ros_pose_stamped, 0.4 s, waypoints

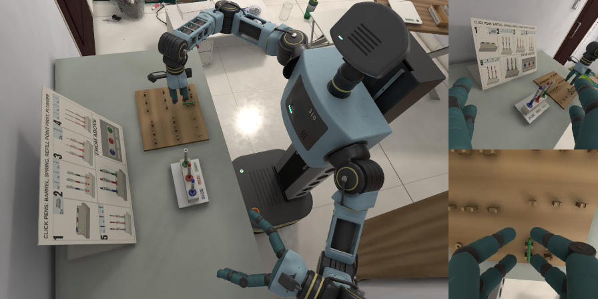R 461 -248 84, -2 5 -100, 5 -100 -6, 15, tips 18 -16 131, 19 16 131, -19 16 131, -19 -16 131. L 434 321 307, 61 -73 -30, -66 -68 32, 112, tips 19 66 131, 19 -66 131, -19 -66 131, -19 66 131. Base. Camera 556 362 875, -23 -41 -88, -96 27 12
right_pose: {position: {x: 0.4608, y: -0.2476, z: 0.0839}, orientation: {x: -0.999, y: -0.023, z: 0.011, w: 0.028}}
right_gripper: {position: 0.0152}
right_thumb: {thumb_x: 0.0184, thumb_y: -0.0157, thumb_z: 0.1311}
right_index: {index_x: 0.0186, index_y: 0.0157, index_z: 0.1311}
right_middle: {middle_x: -0.0186, middle_y: 0.0159, middle_z: 0.1312}
right_ring: {ring_x: -0.0186, ring_y: -0.0161, ring_z: 0.1311}
left_pose: {position: {x: 0.4341, y: 0.3206, z: 0.3067}, orientation: {x: 0.778, y: -0.213, z: 0.486, w: 0.338}}
left_gripper: {position: 0.1117}
left_thumb: {thumb_x: 0.0186, thumb_y: 0.0661, thumb_z: 0.1310}
left_index: {index_x: 0.0186, index_y: -0.0661, index_z: 0.1310}
left_middle: {middle_x: -0.0186, middle_y: -0.0661, middle_z: 0.1310}
left_ring: {ring_x: -0.0186, ring_y: 0.0661, ring_z: 0.1310}
base: {forward: 0.0000, left: 0.0000, turn_left: 0.000}

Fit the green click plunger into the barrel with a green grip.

right_pose: {position: {x: 0.4589, y: -0.2557, z: 0.0278}, orientation: {x: -0.999, y: 0.004, z: 0.033, w: 0.001}}
right_index: {index_x: 0.0186, index_y: 0.0155, index_z: 0.1312}
right_middle: {middle_x: -0.0186, middle_y: 0.0157, middle_z: 0.1312}
right_ring: {ring_x: -0.0186, ring_y: -0.0159, ring_z: 0.1309}
left_pose: {position: {x: 0.4339, y: 0.3206, z: 0.3067}, orientation: {x: 0.777, y: -0.213, z: 0.486, w: 0.338}}
